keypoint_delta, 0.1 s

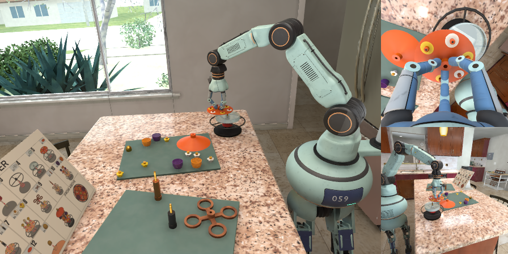R 115 516 1339, 2 100 3, 99 -2 -10, 17, tips 0 -16 146, 16 8 146, -14 9 145. Base. Camera 1590, -3 42 91, 100 6 0

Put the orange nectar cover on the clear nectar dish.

R530502522515499501486499504t501513493i480489488m517492490
